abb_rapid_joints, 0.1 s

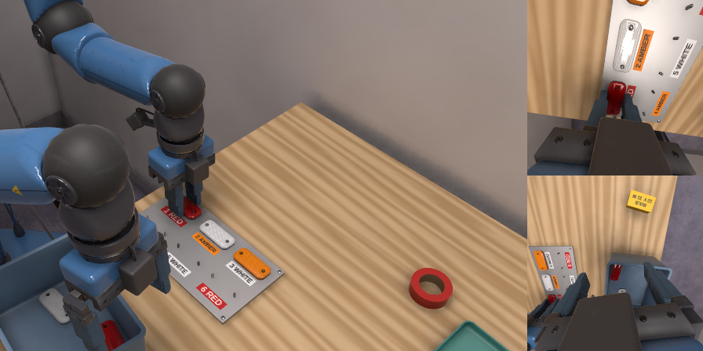R joints -9 33 81 0 -110 9, 624 -132 149, 7 1 -100, 0 -100 -1, 94. L joints -12 10 94 0 -104 2, 486 129 25, 0 0 -100, -18 -98 0, 27. Torso joints 694. Camera 945 -380 743, -38 62 -69, 83 56 5
T_ROB_R: MoveAbsJ [-8.8,33.3,80.9,0.0,-110.1,8.8], vmax, fine, tool0;
T_ROB_R: g_MoveTo 94.0;
T_ROB_L: MoveAbsJ [-12.0,9.7,94.4,0.0,-104.1,1.6], vmax, fine, tool0;
T_ROB_L: g_MoveTo 27.2;
Set_torso [694.2];

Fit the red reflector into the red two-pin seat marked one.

T_ROB_L: MoveAbsJ [-12.0,9.5,94.0,0.0,-103.3,1.6], vmax, fine, tool0;
T_ROB_L: g_MoveTo 16.8;
